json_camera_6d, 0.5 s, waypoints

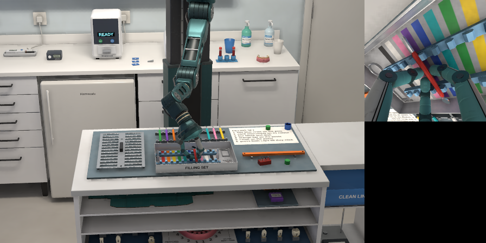R 59 136 2393, 27 87 42, -54 -22 81, 12, tips 0 -12 149, 15 9 153, -12 7 151. Base. Camera 1139, 0 -91 -41
{"arm": {"position": [0.059, 0.136, 2.393], "rotation": [-0.793, 0.448, -0.412, -0.544, -0.218, 0.811], "gripper": 0.012, "thumb": [0.000, -0.012, 0.149], "index": [0.015, 0.009, 0.153], "middle": [-0.012, 0.007, 0.151]}, "base": [0.000, 0.000, 0.000]}

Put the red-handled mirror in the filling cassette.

{"arm": {"position": [0.061, 0.137, 2.392], "rotation": [-0.824, 0.169, -0.540, -0.561, -0.371, 0.740], "gripper": 0.011, "thumb": [0.000, -0.012, 0.149], "index": [0.013, 0.008, 0.152], "middle": [-0.011, 0.007, 0.151]}, "base": [0.000, 0.000, 0.000]}
